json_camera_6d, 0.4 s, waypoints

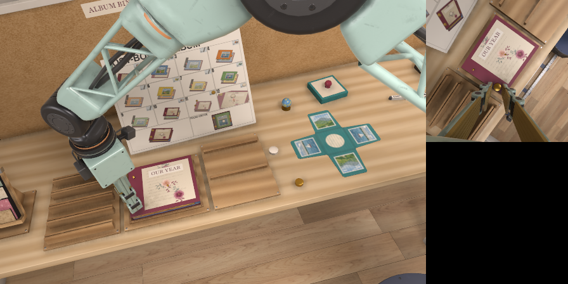R -218 152 851, 11 64 76, 62 55 -55, 31. Base. Camera 778, -11 -64 -76
{"arm": {"position": [-0.218, 0.152, 0.851], "rotation": [0.775, -0.535, 0.337, 0.622, 0.553, -0.554], "gripper": 0.031}, "base": [0.000, 0.000, 0.000]}

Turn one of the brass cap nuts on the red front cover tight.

{"arm": {"position": [-0.215, 0.153, 0.851], "rotation": [0.222, -0.761, 0.609, 0.968, 0.100, -0.228], "gripper": 0.031}, "base": [0.000, 0.000, 0.000]}
